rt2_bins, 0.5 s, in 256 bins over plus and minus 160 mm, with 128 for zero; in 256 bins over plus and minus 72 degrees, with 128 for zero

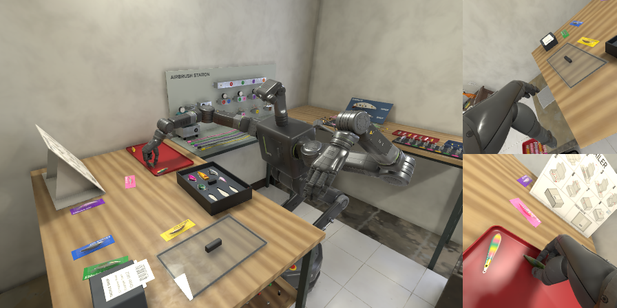R 682 -358 19, 0 0 -100, 100 9 0, 5, tips 15 33 125, 15 62 126, 7 43 74, -10 40 65, -21 39 59. L 351 491 218, 0 0 -100, -98 -17 0, 96, tips 15 12 123, 21 -106 124, 4 -106 125, -13 -107 122, -28 -104 102. Base. Camera 911 929 625, -45 -79 -41, -87 49 0

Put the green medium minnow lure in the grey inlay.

0 122 137 169 128 128 137 255 128 130 128 129 126 127 128 128 125 128 128 125 128 128 126 128 128 128 128 128 128 0 128 128 128 128 128 128 128 128 128 128 128 128 128 128 128 128 128 128
